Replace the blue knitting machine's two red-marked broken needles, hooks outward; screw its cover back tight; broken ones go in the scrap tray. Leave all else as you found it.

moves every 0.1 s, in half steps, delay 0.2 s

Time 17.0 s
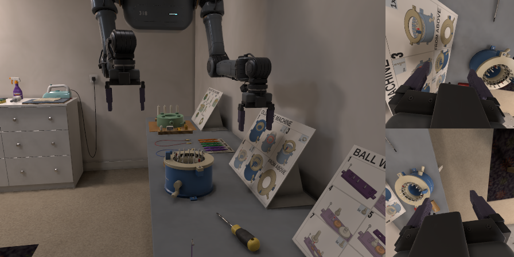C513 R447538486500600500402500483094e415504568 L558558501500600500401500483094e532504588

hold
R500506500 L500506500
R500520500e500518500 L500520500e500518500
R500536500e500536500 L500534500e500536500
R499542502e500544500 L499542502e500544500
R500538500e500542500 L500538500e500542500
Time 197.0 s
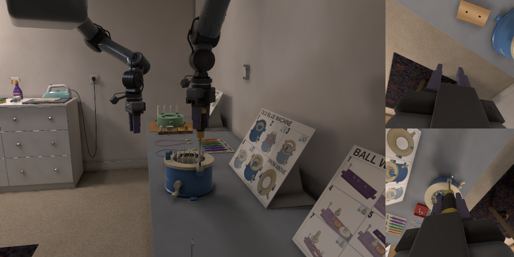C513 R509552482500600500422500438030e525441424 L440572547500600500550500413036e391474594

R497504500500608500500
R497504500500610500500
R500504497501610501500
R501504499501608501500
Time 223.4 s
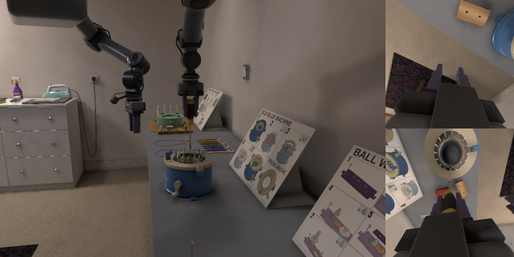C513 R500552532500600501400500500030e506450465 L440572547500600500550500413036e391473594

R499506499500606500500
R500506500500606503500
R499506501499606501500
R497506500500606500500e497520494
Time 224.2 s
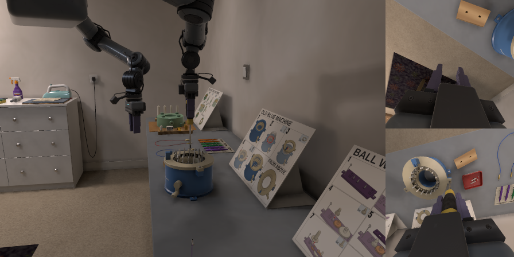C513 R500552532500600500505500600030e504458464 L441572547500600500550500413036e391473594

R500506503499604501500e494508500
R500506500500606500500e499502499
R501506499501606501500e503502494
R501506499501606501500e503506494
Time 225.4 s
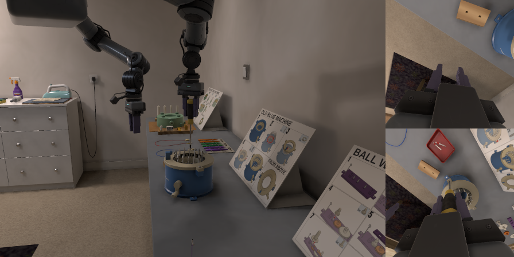C513 R500551532499600501597501476030e505456464 L440572547500600500550500413036e391473594

R500500497501392499500
R500500500500392500500
R500498500500392500500
R499498499501392499500
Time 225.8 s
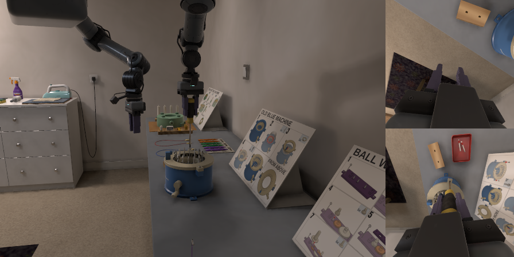C513 R500551532499600501584500554030e505450466 L440572547500600500550500413036e391473594

R498500496501392499500
R500500500500392500500
R501498501500392500500
R499498499501392499500
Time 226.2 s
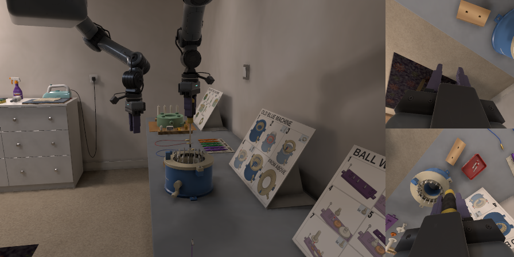C513 R500550532499600501517499599030e505443468 L440572547500600500550500413036e391473594

R500500497501392499500
R501500499501392499500e499488504
R501498501500392500500e499498501
R503500497500392500500e501498499
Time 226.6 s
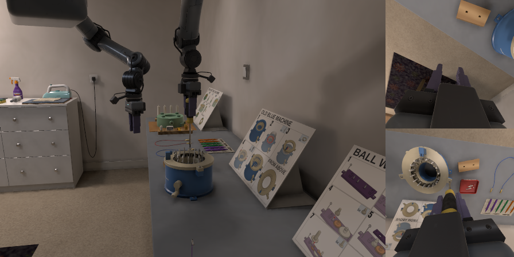C513 R500550532500600501438499578030e504438470 L440572547500600500550500413036e391473594

R503500500500392500500e500502500
R503500500500392500500e500504500
R499500499501392499500e503500500
R500500500501392499500e500496500
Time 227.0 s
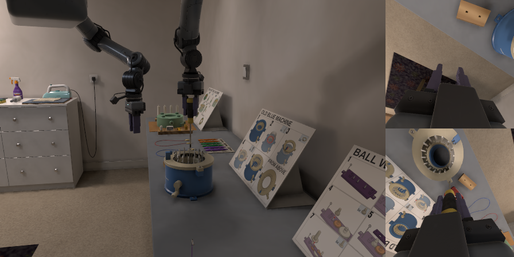C513 R500550532499600500400499506030e504438470 L440572547500600500550500413036e391473594

R501500501500392500500e499500499
R503498503500392500500e500502497
R501500501500396500500e499500499
R501508501500422500500e497508503
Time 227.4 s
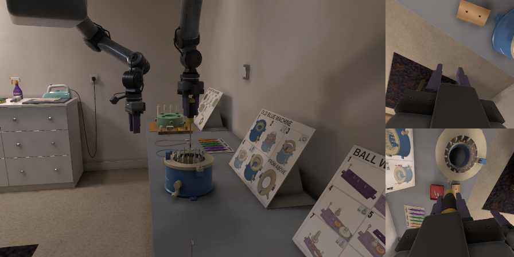C513 R500550532500600500428500430030e504438470 L440572547500600500550500413036e391473594

R500514500500450500500e497512503
R500510500500476500500e496502502
R500506500
hold
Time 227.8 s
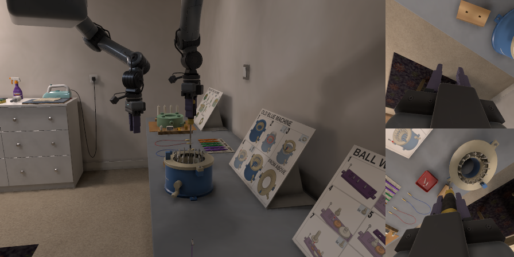C513 R500552532499600501473500404030e503439471 L440572547500600500550500413036e391473594

hold
R500506497500546500500
R500506497500592500500
R499506499500606500500
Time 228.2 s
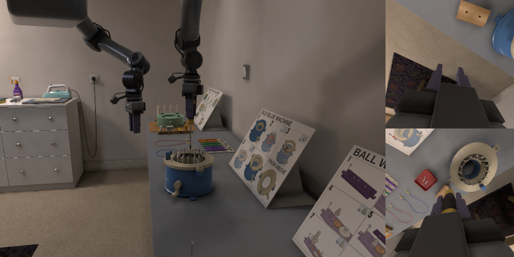C513 R500552532499600500469500405030e503440470 L440572547500600500550500413036e391473594

R497506497500608500500
R499506499500608500500
R498506496501608501500
R498506496501608501500
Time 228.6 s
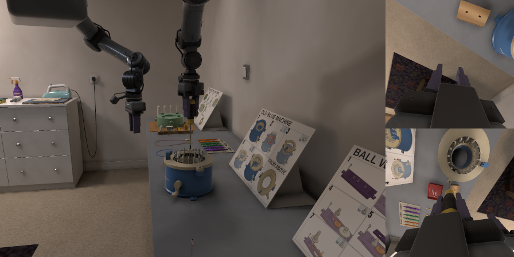C513 R500552532500600500410500455030e505447467 L440572547500600500550500413036e391473594

R500504500499608501500
R499504501499608501500
R496504499500610500500
R500504497501610501500
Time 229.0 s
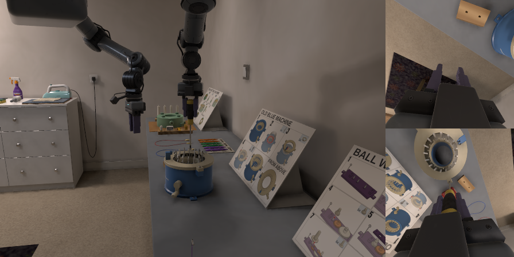C513 R500552532500600500406500534030e505454465 L440572547500600500550500413036e391473594

R500504500500608503500
R499504501499608501500e494512500
R499504501499608501500e497504503
R500504503499608501500e496502502
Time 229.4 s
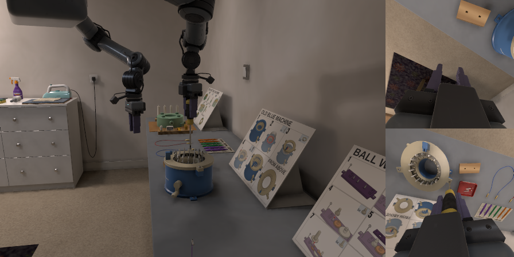C513 R500552532500600501461499592030e505459463 L440572547500600500550500413036e391473594

R497504500500608500500e499502501
R499504499500608500500e500504500
R503504500500608503500e500502500
R501504501499608501500e497498503
